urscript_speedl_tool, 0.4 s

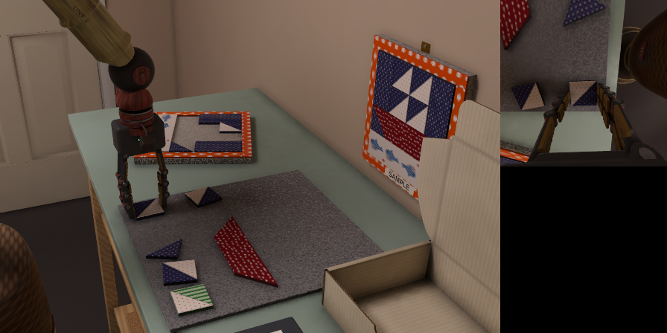R -209 621 1040, 1 100 0, -91 1 -41, 56. Base. Camera 653, 0 46 89, 100 0 0

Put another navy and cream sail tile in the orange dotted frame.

speedl(in_tool([-0.028, -0.023, -0.098, 0.20, -0.06, 0.17]), a=5)
rq_move(166)
set_base([0.000, 0.000, 0.000])
